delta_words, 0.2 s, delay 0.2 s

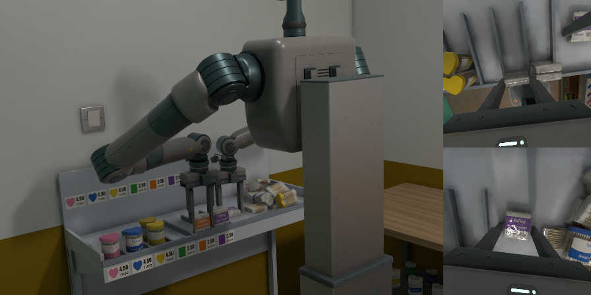R 1 614 1906, 0 100 0, 87 0 49, 78. L -102 563 1701, -2 100 2, 81 1 58, 66. Base. Camera 630, -1 19 98, 100 5 0

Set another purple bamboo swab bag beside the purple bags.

R right 0 tipaway 0 close 6 L down 1 near 1 tipaway 0 open 6 B500500500
